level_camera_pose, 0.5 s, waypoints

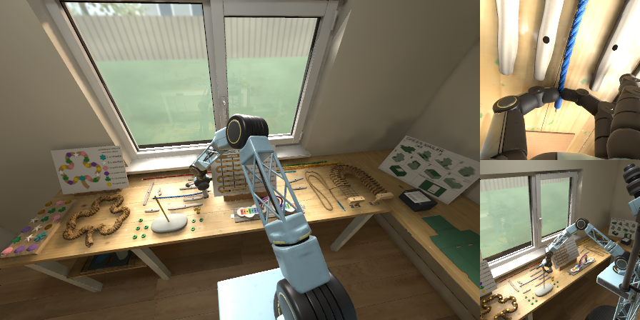R -247 894 708, -5 99 12, -37 -12 92, 2, tips 0 -14 157, 30 112 167, 0 11 160, -30 112 167. Base. Camera 905, 0 65 76, 100 0 0
R438723427495599512463488592002t500500500i500500500m500500500r500500500 B500500500

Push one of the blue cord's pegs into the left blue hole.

R438711427495599512463488592000t500508496i500489507m500486492r500489507
